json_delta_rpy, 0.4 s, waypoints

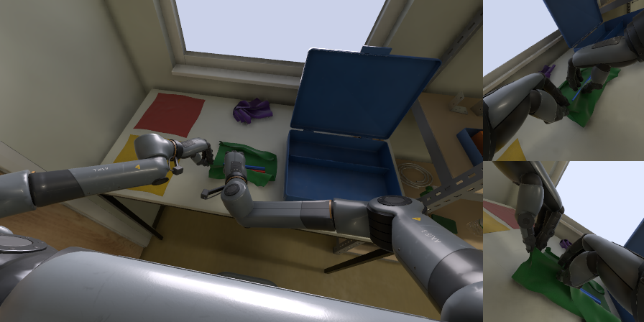R 513 124 848, 45 19 -87, 88 9 47, 6, tips 17 36 123, 25 59 125, 6 58 125, -14 61 121. L 499 198 865, 4 -26 -97, -86 49 -17, 0, tips 15 -43 123, 24 -51 125, 6 -49 126, -13 -47 121. Base. Head 10 56. Camera 120 12 1476, 55 10 -83, 17 -99 0

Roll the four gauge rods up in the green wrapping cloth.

{"right": {"position": {"x": 7.9, "y": -12.0, "z": 1.5}, "rotation": {"roll": 0.0, "pitch": 0.0, "yaw": 0.1}, "grip": 0.26, "thumb": {"thumb_x": 0.0, "thumb_y": -10.0, "thumb_z": 0.0}, "index": {"index_x": 0.5, "index_y": 8.7, "index_z": 0.0}, "middle": {"middle_x": 0.0, "middle_y": 8.1, "middle_z": -1.0}, "ring": {"ring_x": -0.5, "ring_y": 6.5, "ring_z": 0.0}}, "left": {"position": {"x": -0.1, "y": -0.1, "z": 0.1}, "thumb": {"thumb_x": 5.2, "thumb_y": -23.1, "thumb_z": -11.5}, "index": {"index_x": -1.0, "index_y": 16.1, "index_z": -7.2}, "middle": {"middle_x": 0.0, "middle_y": 9.8, "middle_z": -5.5}, "ring": {"ring_x": 0.4, "ring_y": -0.6, "ring_z": -0.1}}}
